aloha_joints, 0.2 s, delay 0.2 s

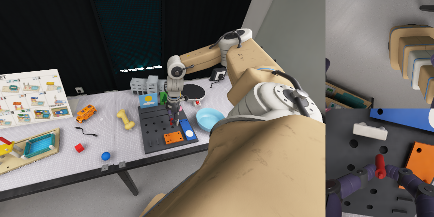R joints 102 66 -123 107 -67 -3 -25, 323 -440 839, 0 0 -100, -90 44 0, 6, tips 0 -11 145, 0 12 146. L joints 146 30 -136 85 -85 45 -142, 404 355 1136, 0 0 -100, 0 -100 0, 126, tips 0 75 146, 0 -74 147. Torso joints 501. Base. Head -50 45. Camera 73 -64 1373, 45 -54 -71, -77 -64 0
[2.540, 0.530, -2.367, 1.478, -1.478, 0.789, -2.486, 1.00, 0.000, 0.075, 0.146, 0.000, -0.074, 0.147, 1.785, 1.157, -2.147, 1.875, -1.162, -0.047, -0.430, 0.05, 0.000, -0.011, 0.145, 0.000, 0.012, 0.146, 0.501, 0.000, 0.000, 0.000, -0.871, 0.784]

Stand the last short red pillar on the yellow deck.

[2.540, 0.530, -2.367, 1.479, -1.478, 0.789, -2.486, 1.00, 0.000, 0.075, 0.146, 0.000, -0.074, 0.147, 1.870, 0.952, -2.067, 1.667, -1.288, 0.130, -0.467, 0.00, 0.000, 0.018, 0.126, 0.000, -0.032, 0.114, 0.501, 0.000, 0.000, 0.000, -0.868, 0.783]
